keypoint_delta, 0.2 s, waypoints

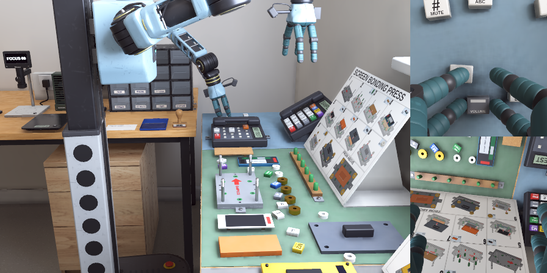R 255 172 1179, 0 100 0, -13 0 99, 112, tips 19 -66 131, 19 66 131, -19 66 131, -19 -66 131. L 70 479 1653, 31 95 -2, -4 0 -100, 19, tips 19 18 130, 19 -17 130, -19 -20 130, -19 19 131. Base. Camera 501, -1 33 95, 100 2 0

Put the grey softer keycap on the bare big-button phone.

R500500500 L501470490500500505499500496t500500499i500500500m500502499r500499499 B500500500
